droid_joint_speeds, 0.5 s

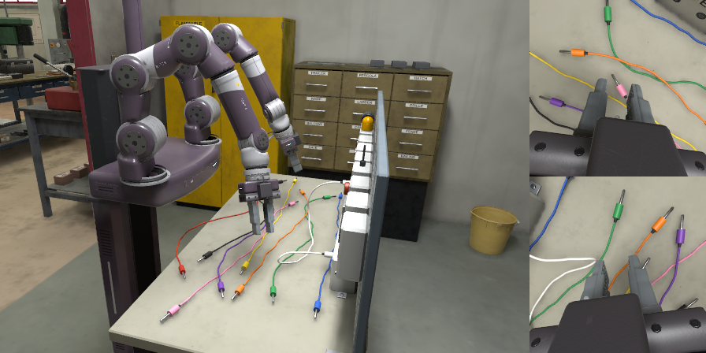R joints -13 -2 53 103 -56 27 113, 392 -198 129, 23 -33 -92, -76 -65 4, 27. L joints 4 -17 61 107 -56 13 70, 390 252 153, 35 21 -91, 37 -92 -7, 27. Torso joints 711. Base. Camera 615 -1034 591, -24 91 -35, 96 27 2

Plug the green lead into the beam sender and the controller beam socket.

[0.30, 0.34, 0.08, -0.41, 0.02, 0.02, 0.20, 0.72, 0.31, 0.70, 0.08, -0.76, -0.05, -0.02, -0.03, 0.72, 0.000, 0.000, 0.000, 0.000]
